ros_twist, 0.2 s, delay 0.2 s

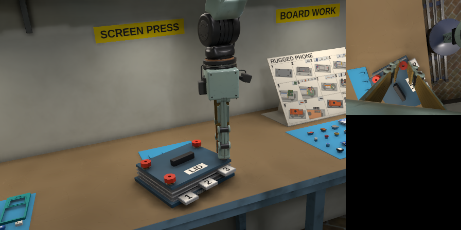R 67 -627 894, 0 0 -100, 33 94 0, 29. Base. Camera 442 106 1277, -29 -91 -31, -94 33 -9

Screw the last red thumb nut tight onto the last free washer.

twist: {linear: {x: 0.000, y: 0.000, z: 0.000}, angular: {x: 0.00, y: 0.00, z: -1.53}}
gripper: {position: 0.026}
cmd_vel: {linear: {x: 0.000, y: 0.000}, angular: {z: 0.00}}
